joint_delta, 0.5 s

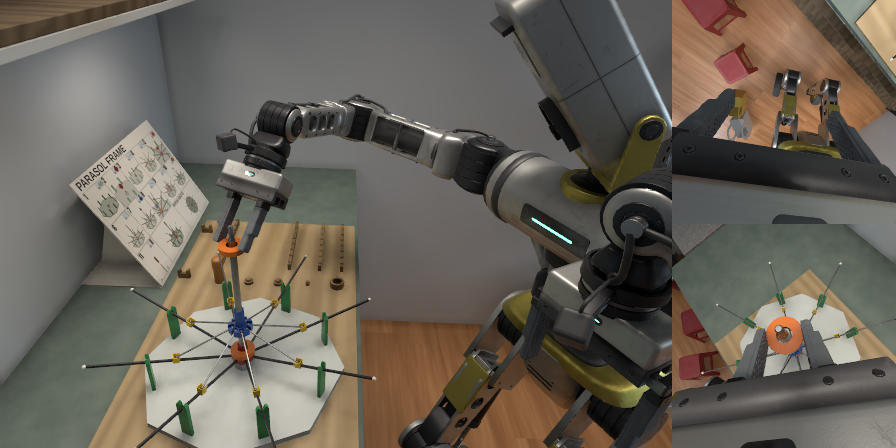R joints 98 67 -82 105 94 -62 4, 524 -246 297, 54 38 -75, 58 -81 0, 40. L joints 119 58 -82 129 124 -105 77, 282 199 322, 0 0 -100, 0 -100 0, 110. Torso joints 366. Base. Camera 650 372 701, -38 -77 -52, -90 43 3

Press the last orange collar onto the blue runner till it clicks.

R413519414531415649512492 L500500500501499500500500 B500500500
